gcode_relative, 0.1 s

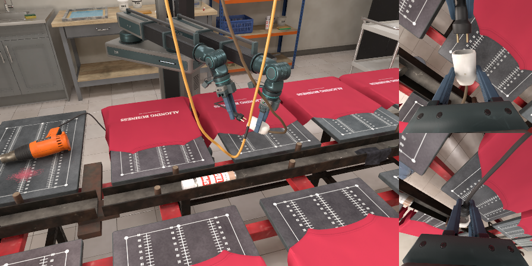R 389 650 131, 2 37 -93, -100 4 -1, 18. L 395 768 117, -1 -18 -98, -100 3 0, 49. Camera 1366 1064 741, -72 -43 -55, -50 87 -2

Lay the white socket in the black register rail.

T1 G91 G1 X0.0 Y0.0 Z0.0 A0.0 B0.0 C0.0 S0.0
T2 G91 G1 X1.2 Y13.4 Z-0.2 A0.0 B-0.2 C-2.8 S38.8
